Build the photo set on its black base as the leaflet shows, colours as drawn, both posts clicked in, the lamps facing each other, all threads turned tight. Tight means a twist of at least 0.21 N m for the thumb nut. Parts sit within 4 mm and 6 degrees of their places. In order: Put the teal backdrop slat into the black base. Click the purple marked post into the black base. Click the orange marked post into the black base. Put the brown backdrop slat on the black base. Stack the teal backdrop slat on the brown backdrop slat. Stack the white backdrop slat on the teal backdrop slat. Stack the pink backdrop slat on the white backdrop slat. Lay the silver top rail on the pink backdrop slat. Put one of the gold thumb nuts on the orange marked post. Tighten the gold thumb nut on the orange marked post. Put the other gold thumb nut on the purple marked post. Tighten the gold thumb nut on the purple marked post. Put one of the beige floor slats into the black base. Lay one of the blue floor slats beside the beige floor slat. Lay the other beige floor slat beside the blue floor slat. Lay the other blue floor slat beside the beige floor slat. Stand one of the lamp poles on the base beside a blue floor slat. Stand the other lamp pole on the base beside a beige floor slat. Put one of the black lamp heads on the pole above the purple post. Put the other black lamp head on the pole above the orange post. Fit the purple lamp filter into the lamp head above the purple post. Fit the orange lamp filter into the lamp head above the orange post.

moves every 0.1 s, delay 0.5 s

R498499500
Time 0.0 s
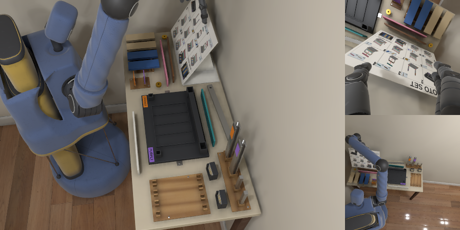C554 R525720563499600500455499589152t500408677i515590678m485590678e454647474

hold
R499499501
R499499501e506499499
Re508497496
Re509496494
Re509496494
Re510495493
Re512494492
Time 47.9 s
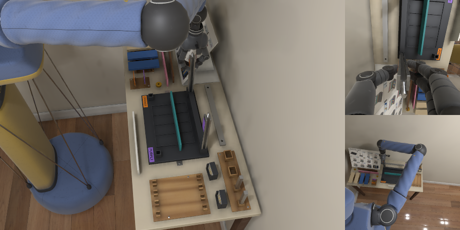C554 R520742494498600499401498488015t500481675i515519677m485519677e491613401

R498499501
R498499501
hold
hold
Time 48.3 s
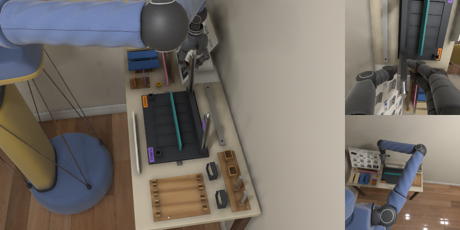C554 R520742494498600499401498488015t500481675i515519677m485519677e491613401

Rt500518493i500485495m500486495
R498499501t500503499i500497499m500497499
Rt500499500i500501500m500501500
Rt500498500i500502500m500502500
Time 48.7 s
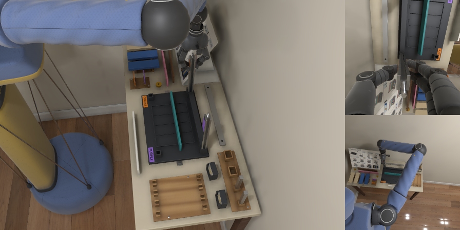C554 R520742494498600499401498488015t500481675i515519677m485519677e491612401

Rt500497500i500503500m500503500
R498497501t500494500i500507500m500507500
R499487501t500483500i500515500m500515500
R499476501t500481500i500518500m500517500
R498467502500501500500t500486500
R496462505501503501500m500507500
R489461513501505502500m500503500e497483504
R481468522500507503500e499484510
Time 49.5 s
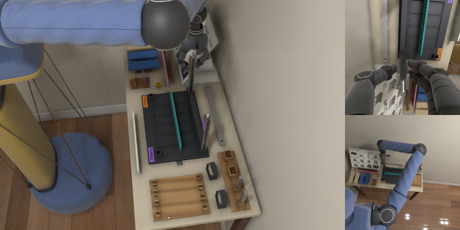C554 R520742494498600499401498488024t500476676i515523678m485523678e491611401

R468487528500509504500
R456507528501510504500
R452525519501511505500
R454536509501512505500
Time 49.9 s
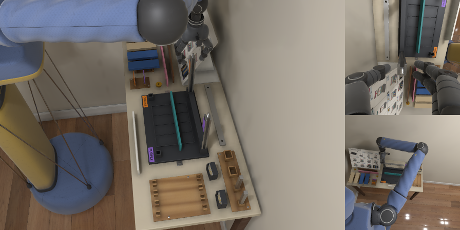C554 R520731494498600500401498489058t500459676i515539678m485538678e489605399

R463547502501512505500e506536496
R473553500501512505500
R480557502501511505500
R485558504501511505500
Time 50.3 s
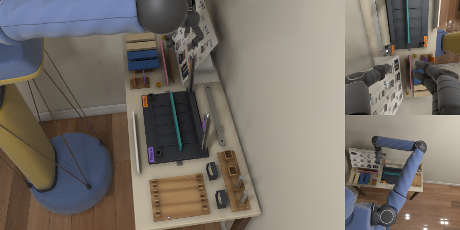C554 R507723505494600502400494503060t500458676i515541678m485540678e490603404

R488556505500510504500e504542504
R489552505500508503500
R492539504501505502500
R494526502501503501500
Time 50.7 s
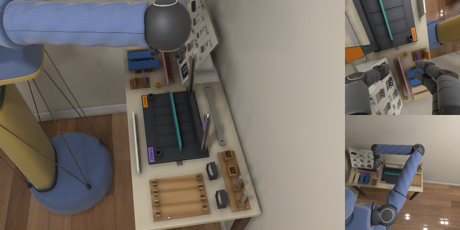C554 R491743507487599504403487521060t500458676i515541678m485540678e493618404

R497512501
R498503501
hold
hold
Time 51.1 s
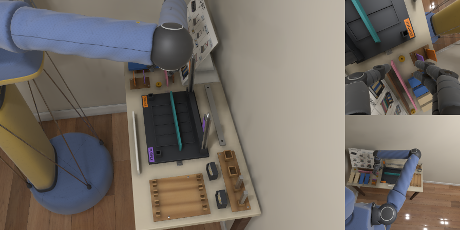C554 R486767509481598506408480535060t500458676i515541678m485540678e494636407

R499509499500501500500
R500519498
R499521500
R499516505e501510509
